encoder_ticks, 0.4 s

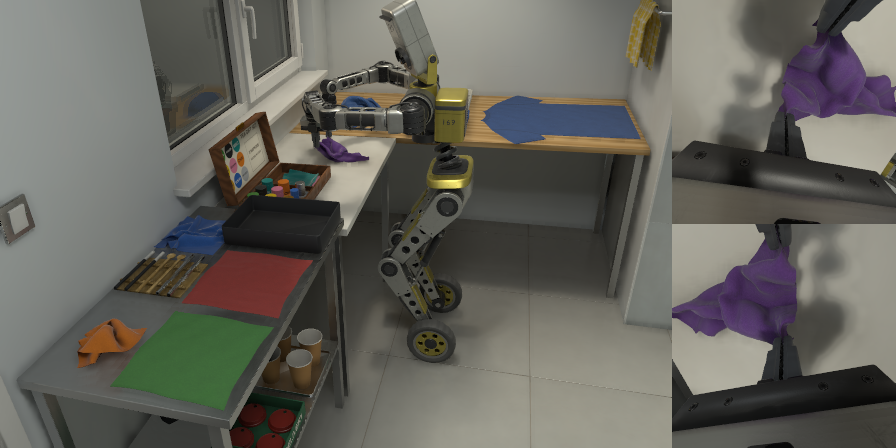R joints 89 46 -93 95 94 -80 -42, 480 -193 87, 2 14 -99, 100 -1 2, 2. L joints 87 0 -90 63 90 -82 -27, 501 -74 87, 3 -13 -99, -100 0 -3, 2. Torso joints 358. Base. Camera -233 2149 959, 25 -84 -48, -96 -26 -5
3066,2576,995,3127,3116,1134,1572,2,3043,2044,1029,2761,3068,1117,1738,2,358,0,0,2048

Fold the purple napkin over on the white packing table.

3145,2568,1008,3099,3146,1068,1557,1,3124,2079,1038,2803,3108,1068,1753,1,359,0,0,2048
